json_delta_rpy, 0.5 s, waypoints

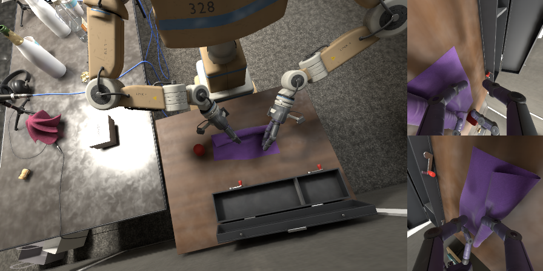R 399 -39 45, 47 44 -77, -80 -14 -58, 24, tips 0 -22 146, 0 19 146. L 454 54 53, 67 -53 -52, 53 -14 84, 27, tips 0 22 146, 0 -21 147. Base. Camera 629 -106 797, -33 -6 -94, 20 97 -14

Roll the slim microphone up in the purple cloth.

{"right": {"position": {"x": -0.2, "y": -0.4, "z": -1.2}, "rotation": {"roll": -0.1, "pitch": 0.0, "yaw": 0.1}, "grip": 0.22, "thumb": {"thumb_x": 0.0, "thumb_y": -0.1, "thumb_z": 0.0}, "index": {"index_x": 0.0, "index_y": 3.8, "index_z": 0.9}}, "left": {"position": {"x": -49.8, "y": -0.1, "z": -2.1}, "rotation": {"roll": 5.6, "pitch": 20.3, "yaw": 1.3}, "index": {"index_x": 0.0, "index_y": -0.1, "index_z": 0.0}}, "base": {"forward": 0.0, "left": 0.1, "turn_left": 0.0}}
